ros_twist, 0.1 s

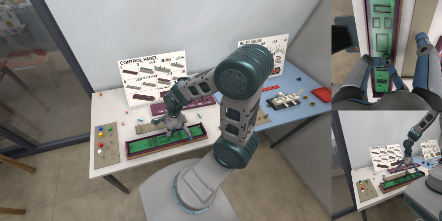R 355 -51 73, 0 -1 -100, 65 -76 0, 11, tips 0 -15 158, 102 0 153, 0 15 158, -102 0 153. Base. Head -23 52. Camera 9 134 760, 56 -24 -79, -39 -92 0

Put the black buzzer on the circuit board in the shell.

twist: {linear: {x: 0.000, y: 0.010, z: -0.013}, angular: {x: 0.00, y: 0.00, z: 0.00}}
gripper: {position: 0.000}
thumb: {thumb_x: 0.000, thumb_y: 0.000, thumb_z: 0.000}
index: {index_x: 0.000, index_y: 0.000, index_z: 0.000}
middle: {middle_x: 0.000, middle_y: 0.000, middle_z: 0.000}
ring: {ring_x: 0.000, ring_y: 0.000, ring_z: 0.000}
cmd_vel: {linear: {x: 0.000, y: 0.000}, angular: {z: 0.00}}
head: {pan: 0.00, tilt: 0.00}
